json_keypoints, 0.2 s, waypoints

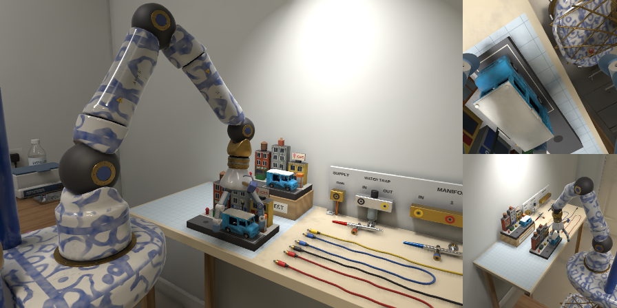R 386 -115 871, -13 -1 -99, -53 85 6, 136, tips 0 -77 146, 65 38 147, -66 38 146. Base. Camera -205 -575 1206, 77 61 -19, 62 -78 1
{"arm": {"points": [401.3, -113.1, 990.2, 427.5, -180.8, 866.8, 344.6, -48.8, 875.6], "thumb": [0.0, -76.8, 146.4], "index": [65.3, 37.8, 146.9], "middle": [-65.7, 38.0, 146.3]}, "base": [0.0, 0.0, 0.000]}

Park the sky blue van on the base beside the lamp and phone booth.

{"arm": {"points": [393.0, -110.8, 1023.1, 419.0, -178.7, 899.6, 336.1, -46.3, 908.6], "thumb": [0.0, -77.3, 146.5], "index": [64.9, 37.8, 146.7], "middle": [-66.6, 38.7, 146.2]}, "base": [0.0, 0.2, 0.000]}
